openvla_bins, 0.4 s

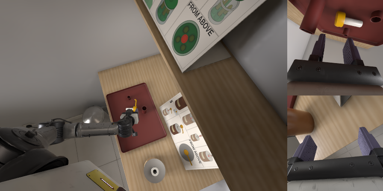R 270 506 638, -27 -30 91, 89 28 36, 94. L -66 104 805, 15 -34 93, -98 7 19, 42. Base. Head 33 69. Camera 892, 0 -36 -93

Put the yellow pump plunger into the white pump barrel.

128 128 128 128 128 128 255 127 127 143 131 126 132 113 128 128 128 128 128
